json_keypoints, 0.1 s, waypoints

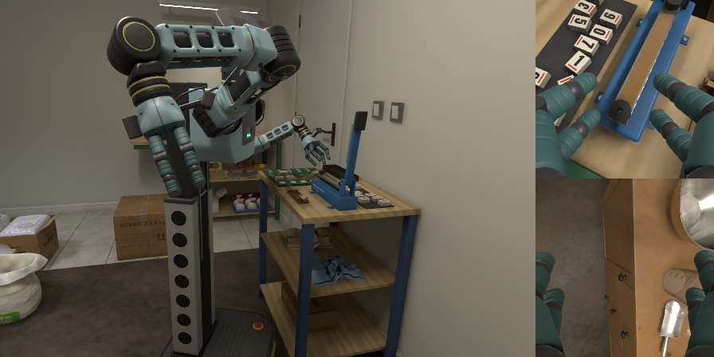R 164 -654 320, 40 -13 -91, 38 -88 30, 112, tips 19 -66 131, 19 66 131, -19 66 131, -19 -66 131. L 368 395 149, 55 -48 -69, -65 -76 1, 45, tips 19 31 131, 19 -31 131, -19 -31 131, -19 31 131. Base. Camera 369 -1118 468, -16 95 -27, 99 17 2
{"right": {"points": [116.4, -638.2, 429.3, 139.6, -596.5, 301.0, 189.0, -712.2, 340.0], "thumb": [18.6, -65.9, 131.2], "index": [18.6, 65.7, 131.2], "middle": [-18.6, 65.7, 131.2], "ring": [-18.6, -65.7, 131.2]}, "left": {"points": [302.5, 452.6, 231.6, 347.3, 370.5, 149.6, 389.7, 420.3, 148.9], "thumb": [18.6, 30.9, 131.4], "index": [18.6, -30.7, 130.9], "middle": [-18.6, -30.7, 131.1], "ring": [-18.6, 31.1, 131.2]}, "base": [0.0, 0.0, 0.000]}

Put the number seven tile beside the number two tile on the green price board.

{"right": {"points": [115.9, -638.3, 429.2, 139.2, -596.7, 300.9, 188.6, -712.4, 340.0]}, "left": {"points": [392.4, 444.9, 235.4, 417.3, 354.6, 153.6, 470.2, 393.0, 153.5], "thumb": [18.6, 31.1, 131.4], "index": [18.6, -30.6, 131.0], "middle": [-18.6, -30.0, 130.6], "ring": [-18.6, 31.8, 131.6]}, "base": [0.3, -0.4, 0.001]}
